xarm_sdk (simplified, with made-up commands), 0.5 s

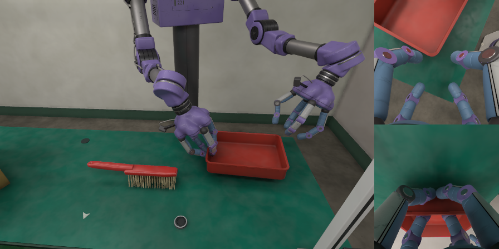R 693 -164 804, 24 41 -88, -29 90 33, 8, tips 0 -14 179, 14 -2 178, -1 13 180, -14 0 178. L 739 124 862, -1 -48 -88, -73 -60 34, 76, tips 0 48 179, 48 0 179, 0 -48 179, -48 0 179. Camera 1192 -414 1301, -78 27 -57, 33 94 -2
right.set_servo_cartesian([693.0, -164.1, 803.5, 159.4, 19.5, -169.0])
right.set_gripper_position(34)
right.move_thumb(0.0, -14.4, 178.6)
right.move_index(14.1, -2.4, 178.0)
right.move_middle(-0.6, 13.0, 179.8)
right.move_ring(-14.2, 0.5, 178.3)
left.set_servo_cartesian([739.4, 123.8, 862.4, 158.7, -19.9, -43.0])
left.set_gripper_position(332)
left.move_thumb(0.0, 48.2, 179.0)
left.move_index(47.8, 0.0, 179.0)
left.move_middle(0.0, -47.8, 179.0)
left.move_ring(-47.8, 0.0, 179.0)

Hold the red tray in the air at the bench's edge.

right.set_servo_cartesian([713.6, -171.5, 802.9, 159.4, 19.2, -150.0])
right.set_gripper_position(0)
right.move_thumb(0.0, -8.4, 175.2)
right.move_index(8.0, 4.9, 174.0)
right.move_middle(0.0, 0.8, 173.0)
right.move_ring(-6.3, -1.5, 174.3)
left.set_servo_cartesian([739.4, 123.8, 862.3, 158.7, -20.0, -43.0])
left.set_gripper_position(334)
left.move_thumb(0.0, 48.3, 179.3)
left.move_index(48.2, 0.0, 179.1)
left.move_middle(0.0, -48.2, 179.1)
left.move_ring(-48.2, 0.0, 179.2)
